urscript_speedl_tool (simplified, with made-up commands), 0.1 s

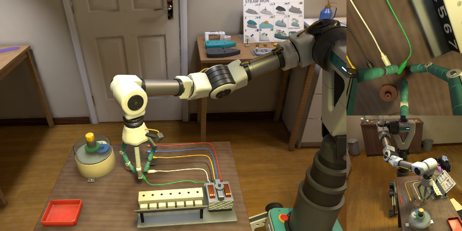R -138 685 686, -1 100 0, -80 -1 -61, 26, tips 0 -19 199, 17 10 199, -17 10 199. Camera 719, -2 56 83, 100 4 0

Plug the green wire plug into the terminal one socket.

speedl(in_tool([-0.001, -0.004, 0.044, 0.00, 0.00, 0.00]), a=5)
rq_move(217)
set_thumb([0.000, 0.000, 0.000])
set_index([0.000, 0.000, 0.000])
set_middle([0.000, 0.000, 0.000])
